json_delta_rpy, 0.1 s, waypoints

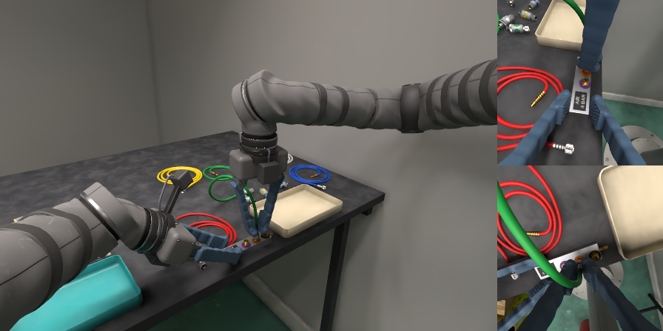R 469 -264 50, 0 0 -100, -55 -84 0, 6. L 499 -202 24, -30 -75 -59, -93 37 0, 27. Camera 234 183 396, 46 -80 -39, -86 -50 1

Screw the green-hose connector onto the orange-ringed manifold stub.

{"right": {"position": {"x": 0.1, "y": -0.6, "z": 0.5}, "rotation": {"roll": 0.0, "pitch": 0.0, "yaw": 2.5}, "grip": 0.11}, "left": {"position": {"x": -0.1, "y": 0.8, "z": -0.1}, "rotation": {"roll": 0.0, "pitch": -0.2, "yaw": -0.1}, "grip": 0.00}}
